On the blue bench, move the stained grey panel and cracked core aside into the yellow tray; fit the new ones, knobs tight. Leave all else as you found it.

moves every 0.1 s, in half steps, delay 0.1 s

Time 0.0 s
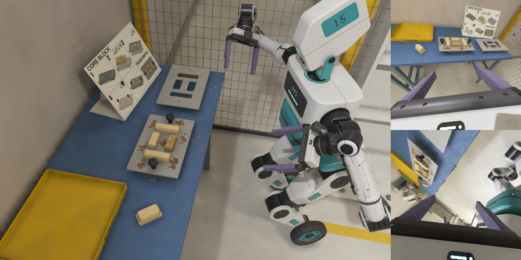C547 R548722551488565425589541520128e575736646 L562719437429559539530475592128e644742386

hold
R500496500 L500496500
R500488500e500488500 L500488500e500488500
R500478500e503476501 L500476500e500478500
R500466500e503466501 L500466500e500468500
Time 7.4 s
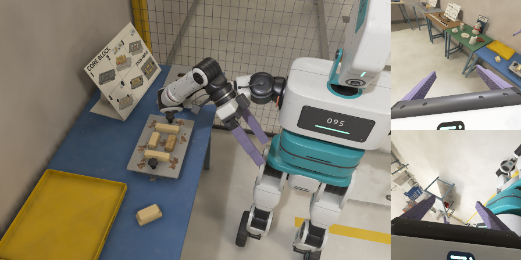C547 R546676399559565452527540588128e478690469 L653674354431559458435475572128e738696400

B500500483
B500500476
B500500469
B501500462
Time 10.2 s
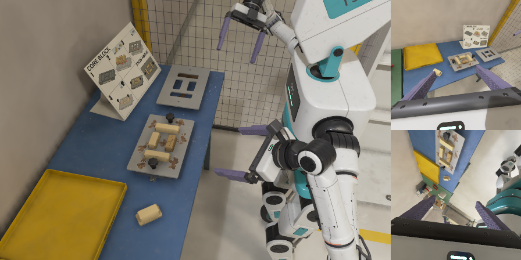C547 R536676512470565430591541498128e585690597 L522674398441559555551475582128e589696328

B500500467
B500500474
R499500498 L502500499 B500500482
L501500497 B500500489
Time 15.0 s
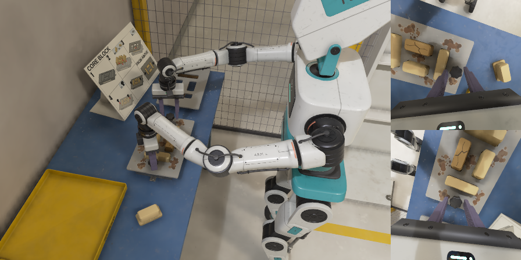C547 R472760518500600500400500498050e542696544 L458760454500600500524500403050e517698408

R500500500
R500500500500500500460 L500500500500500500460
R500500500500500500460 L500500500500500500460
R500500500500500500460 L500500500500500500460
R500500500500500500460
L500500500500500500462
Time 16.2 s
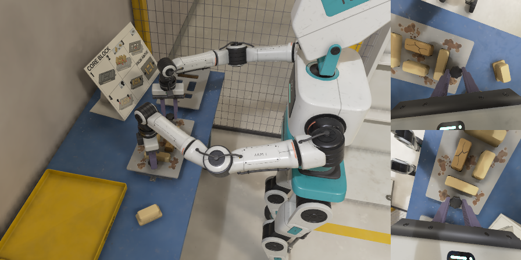C547 R472760517500600500400500498038e542695544 L458760454500600500524500403037e517698407

R500500500500404500500 L500500500500400500500e504512507
R500500500500402500500 L500500500500398500500
R500500500501402502500 L500500500500398500500
R500500500501402502500 L500500500500398500500
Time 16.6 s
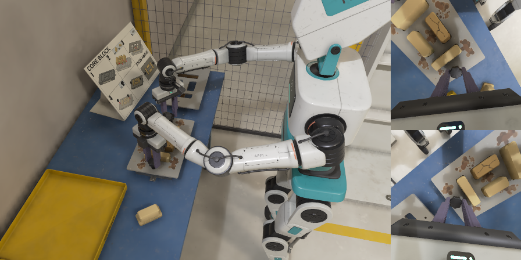C547 R472760517500600500424500435038e542694544 L458760454500600500582500442037e517700409

R500500500500402500500 L500500500500398500500
R499500498500402500500 L500500500500398500500
R499500498500402500500 L500500500500398500500e504514507
R499500498500400500500 L500500500500398500500
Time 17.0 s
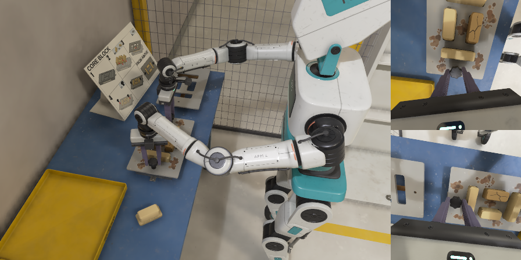C547 R472760518500600500479500402038e541693545 L458760454500600500600500507037e518701409

R499500498500400500500 L500500500500396500500
R499500498498402501500 L500500500500396500500
R499500498498402501500 L500500500500398500500
R499500498498402501500 L500500500500398500500
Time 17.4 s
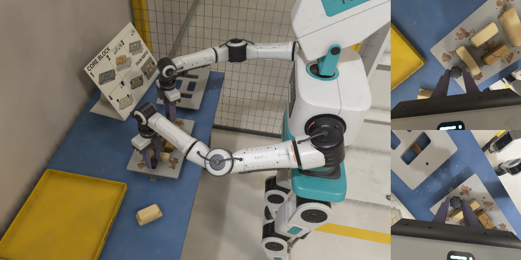C547 R472760518500600500560500420038e541692545 L458759454500600500558500582037e519703411

R499500498498402501500 L500500500500398500500
R499500498498402501500 L500500500500398500500
R501500497498400501500 L500500500500398500500
R501500497498400501500 L500500500500398500500e499498498
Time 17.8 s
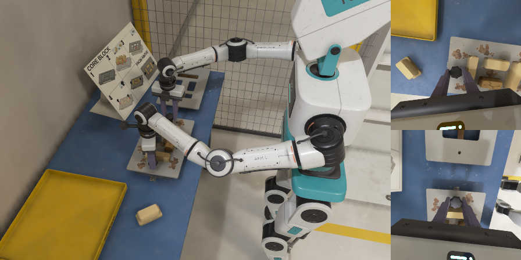C547 R472760518500600500598500482038e541691545 L458759454500600500484500599037e519705412

R501500497498402501500 L500500500500398500500
R501500497500402500500 L500500500500398500500e499498498
R501500497500402500500 L500500500500398500500
R501500497500402500500 L500500500500396500500
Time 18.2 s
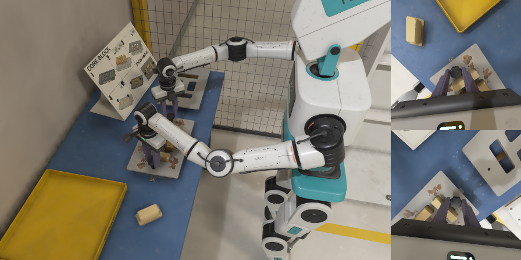C547 R471759518500600501584500554038e541690546 L458759454500600500419500559037e519705412

R501500497499402498500 L501500502500396500500e499496498
R501500497499400498500 L501500502500398500500
R502500499500400500500 L501500502500398500500
R502500499500408500500 L501500502500404500500
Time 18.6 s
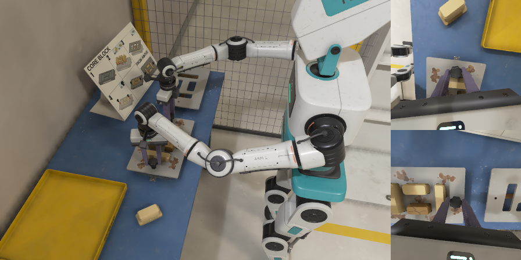C547 R471759518500600500524500597038e541689545 L458759454500600500401500484037e519704412

R502500499500444500500 L500500500500442500500
R502500499500480500500 L500500500500480500500
hold
hold
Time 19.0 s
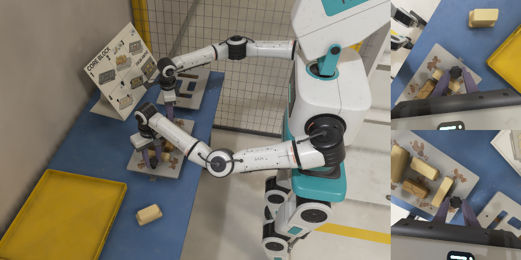C547 R471759518500600500480500598038e541688546 L458759454500600500419500442037e520706413

R502500499500502500511 L500500500500500500511
hold
hold
hold
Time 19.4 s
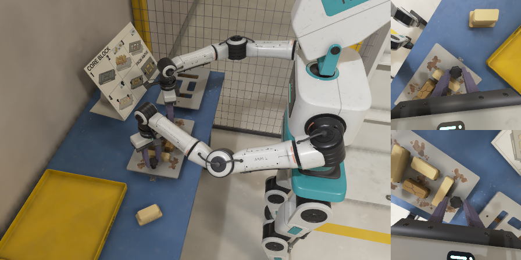C547 R472759517500600500480500598049e541688546 L458759454500600500419500442037e520706413

hold
hold
R500500500500508500500 L500500500500508500500
R500500500500546500500 L500500500500546500500
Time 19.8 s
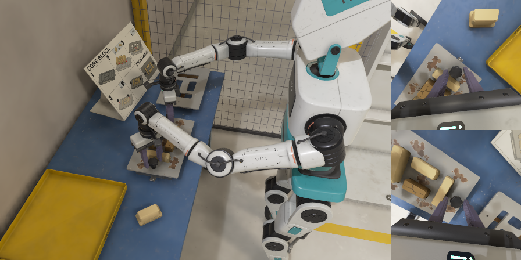C547 R472759517500600500481500598049e541688546 L458759454500600500418500442048e520705413

R500500500500586500500e502510499 L500500500500588500500
R500500500499604498500 L500500500500606500500
R500500500500608500500 L500500500500608500500
R500500500500608500500 L500500500500608500500
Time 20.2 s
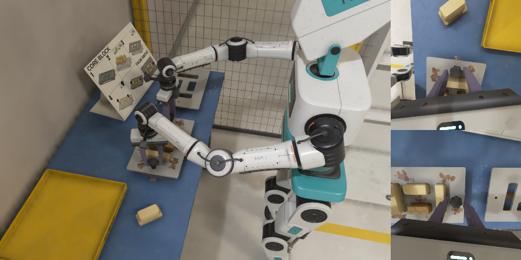C547 R472759517500600500544500590049e541690545 L458759454500600500400500504048e519704411

R501502502500608500500 L500500500500608500500
R501502502500610500500 L499500498500608500500
R500500500500610500500 L500500500500608500500
R500498500500608500500 L500500500500608500500
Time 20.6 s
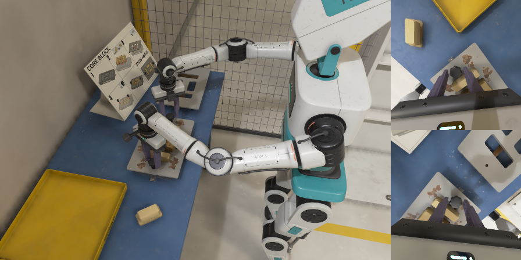C547 R472760518500600500596500528049e541690545 L458759454500600500435500576048e518701410

R500500500500608500500 L500498500500608500500
R500500500500608500500 L500498500500608500500e498496497
R499500498500608500500 L500500500502608499500
R499500498500608500500 L500502500502608499500
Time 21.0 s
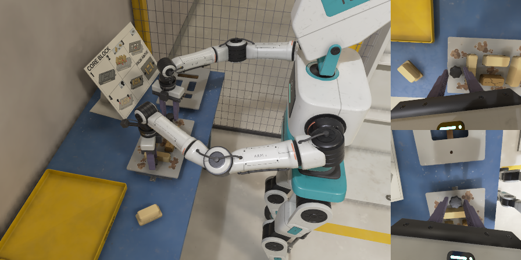C547 R472759518501600500585500448049e541691545 L458759454500600500512500599048e517700408

R500500500500608500500 L500500500500608500500
R500500500500608500500 L500500500500608500500
R500500500500608500500 L498500501500608500500
R500500500500608500500 L500500500500608500500
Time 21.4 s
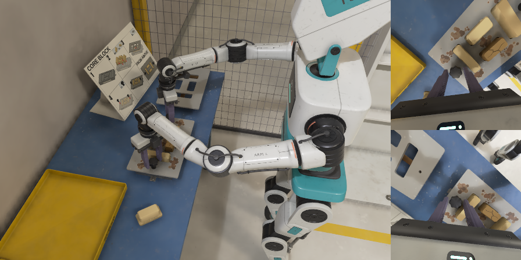C547 R472759517500600500520500402049e541692545 L458759454500600500581500558048e517698407

R501500502500608500500e502514499 L500500500500608500500
R501500502500608500500 L500498500500608500500
R500500500500608500500 L500500500500608500500e499498498
R500500500502608499500 L500500500500608500500
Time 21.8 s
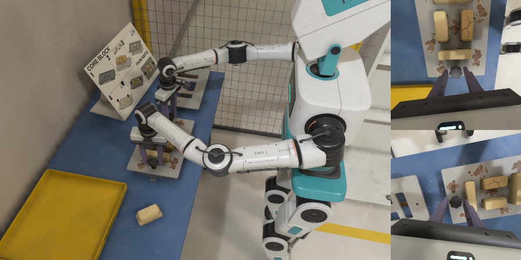C547 R472759517500600499441499419049e542694545 L458759454500600500598500479048e516696407

R500500500502608499500 L500500500500608500500
R500500500500608500500 L500500500500608500500
R500500500500608500500 L502500499499608498500
R500500500500608500500 L500500500499608498500
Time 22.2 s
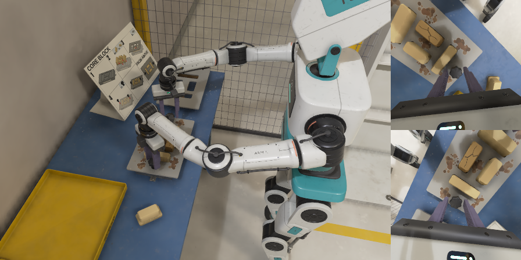C547 R472759518500600500401500489049e542695544 L458760454500600500551500414048e516695406

R499502498500602500500 L498500501500602500500
R500502500500564500500 L500500500500562500500
L502500499500522500500
L500500500
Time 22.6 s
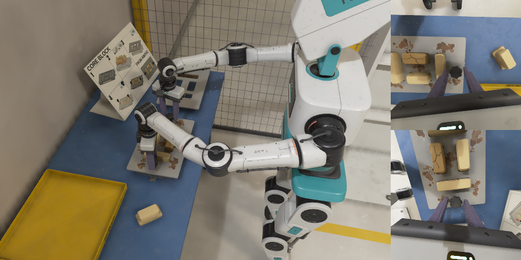C547 R472760517500600500411500546049e542696544 L458759454500600500495500400048e516693406

hold
R500498500500500500460 L500500500500498500460
R500498500500500500460 L500500500500498500460
R500500500500500500460 L500500500500500500460
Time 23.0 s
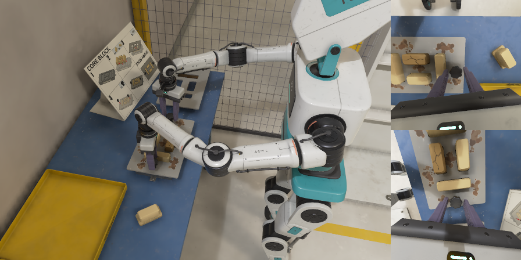C547 R472760517500600500411500546049e542696544 L458759454500600500494500400048e516693406

hold
R500500500500500500460 L500500500500500500461
R500500500500500500490
R500500500500500500490
R500500500500500500490
R500500500500492500500 L500500500500492500500
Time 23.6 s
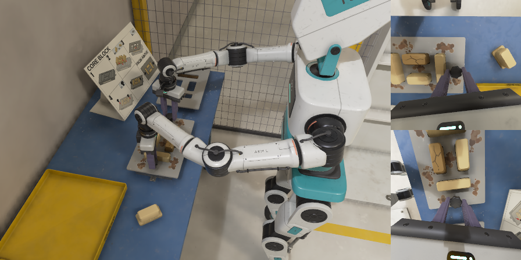C547 R472759518500600500411500546038e542696544 L458759454500600500494500400037e516693406

R500500500500454500500 L500500500500454500500
R500500500500412500500 L500500500500414500500
R500500500500394500500 L500500500500396500500e502512506
R500500500500392500500 L500500500500392500500
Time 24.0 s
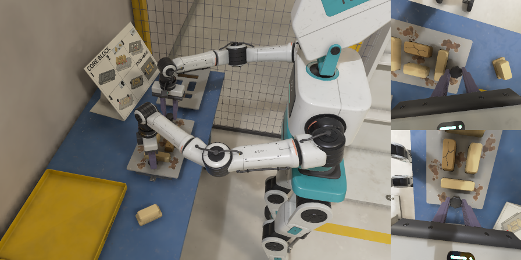C547 R472759518500600500401500513038e542696544 L458759454500600500528500404037e516693406

R500500500500392500500 L500500500500392500500
R500500500500392500500 L500500500500392500500
R500500500500392500500 L500500500500392500500
R500500500500392500500 L500500500500392500500
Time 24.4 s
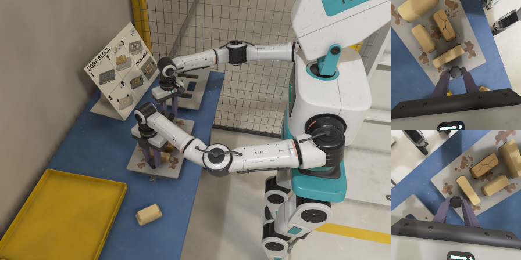C547 R472759518500600500417500444038e542694545 L458759454500600500584500446037e516695407

R500500500500392500500 L500500500500392500500
R499500498501392502500 L500500500500392500500
R499500498501390502500 L500500500500392500500
R499500498500390500500 L500500500500392500500e505514504
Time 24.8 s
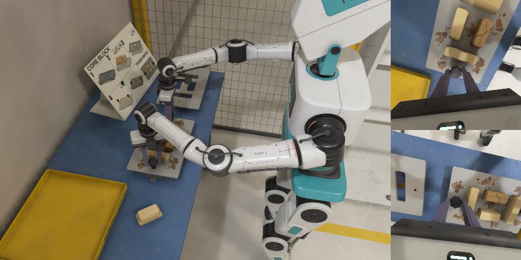C547 R472759518500600500495500400038e541692545 L458759454500600500593500536037e517696407

R499500498500392500500 L500500500500392500500
R499500498500392500500 L500500500500392500500
R499500498500390500500 L501500502500392500500
R499500498498390501500 L500500500500392500500
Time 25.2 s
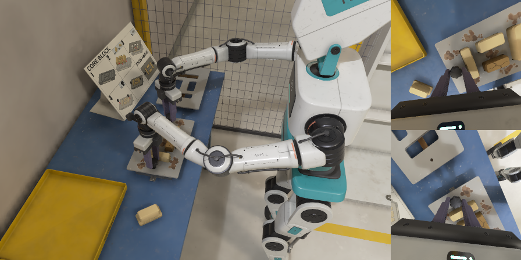C547 R472759518501600500570500429038e541691545 L458759454500600500537500593037e517699408

R499500498498392501500 L500500500500392500500
R501500497498392501500 L500500500500392500500
R501500497498392501500 L500500500500392500500
R501500497498392501500 L500500500500392500500e505514508
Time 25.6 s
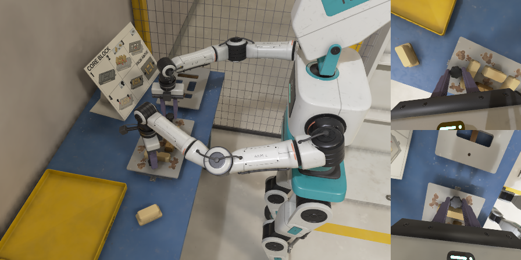C547 R472759518500600500600500504038e541690545 L458759454500600500457500590037e518700409

R501500497498390501500 L500500500500394500500
R501500497498390501500 L500500500500394500500
R501500497500392500500 L500500500500392500500
R501500497500392500500 L500500500500392500500
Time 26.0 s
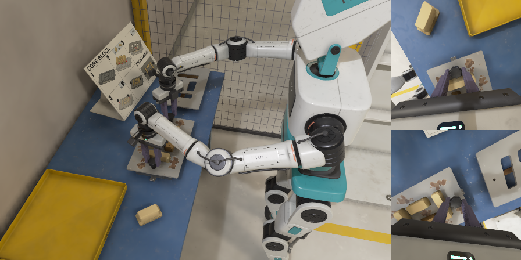C547 R472759518500600500572500569038e541689546 L458759454500600500408500540037e518703410

R501500497500390500500 L500500500500392500500
R502500499500398500500e502506503 L501500502500400500500
R502500499500438500500 L501500502500438500500
R502500499500478500500 L500500500500478500500
